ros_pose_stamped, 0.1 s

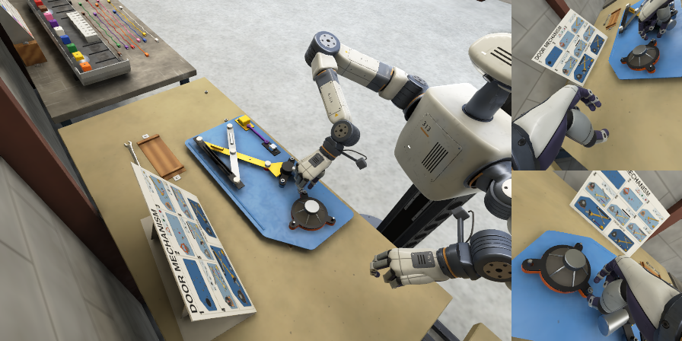R 490 -42 68, 7 1 -100, 95 29 7, 14, tips 15 26 124, 15 68 125, 6 44 74, -10 40 66, -22 39 59. L 421 299 162, 0 -1 -100, -91 42 0, 47, tips 15 -16 124, 24 -78 125, 6 -78 125, -10 -41 66, -21 -39 60. Base. Camera 837 440 826, -21 -60 -77, -97 25 6
right_pose: {position: {x: 0.4899, y: -0.0419, z: 0.0682}, orientation: {x: 0.595, y: 0.803, z: 0.025, w: 0.024}}
right_gripper: {position: 0.0143}
right_thumb: {thumb_x: 0.0147, thumb_y: 0.0264, thumb_z: 0.1240}
right_index: {index_x: 0.0153, index_y: 0.0679, index_z: 0.1253}
right_middle: {middle_x: 0.0062, middle_y: 0.0436, middle_z: 0.0740}
right_ring: {ring_x: -0.0100, ring_y: 0.0402, ring_z: 0.0659}
right_little: {little_x: -0.0216, little_y: 0.0394, little_z: 0.0592}
left_pose: {position: {x: 0.4213, y: 0.2990, z: 0.1621}, orientation: {x: 0.536, y: -0.844, z: 0.003, w: 0.002}}
left_gripper: {position: 0.0465}
left_thumb: {thumb_x: 0.0154, thumb_y: -0.0161, thumb_z: 0.1244}
left_index: {index_x: 0.0239, index_y: -0.0776, index_z: 0.1253}
left_middle: {middle_x: 0.0063, middle_y: -0.0776, middle_z: 0.1253}
left_ring: {ring_x: -0.0098, ring_y: -0.0406, ring_z: 0.0658}
left_little: {little_x: -0.0211, little_y: -0.0388, little_z: 0.0600}
base: {forward: 0.0000, left: 0.0000, turn_left: 0.000}

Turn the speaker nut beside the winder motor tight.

right_pose: {position: {x: 0.4904, y: -0.0420, z: 0.0680}, orientation: {x: 0.524, y: 0.851, z: 0.029, w: 0.017}}
right_gripper: {position: 0.0146}
right_thumb: {thumb_x: 0.0146, thumb_y: 0.0260, thumb_z: 0.1240}
right_index: {index_x: 0.0149, index_y: 0.0683, index_z: 0.1250}
right_middle: {middle_x: 0.0060, middle_y: 0.0440, middle_z: 0.0735}
right_ring: {ring_x: -0.0100, ring_y: 0.0403, ring_z: 0.0658}
right_little: {little_x: -0.0214, little_y: 0.0394, little_z: 0.0592}
left_pose: {position: {x: 0.4213, y: 0.2990, z: 0.1622}, orientation: {x: 0.536, y: -0.844, z: 0.002, w: 0.002}}
left_gripper: {position: 0.0463}
left_thumb: {thumb_x: 0.0154, thumb_y: -0.0162, thumb_z: 0.1244}
left_index: {index_x: 0.0239, index_y: -0.0775, index_z: 0.1253}
left_middle: {middle_x: 0.0064, middle_y: -0.0775, middle_z: 0.1253}
left_ring: {ring_x: -0.0098, ring_y: -0.0407, ring_z: 0.0658}
left_little: {little_x: -0.0209, little_y: -0.0387, little_z: 0.0600}
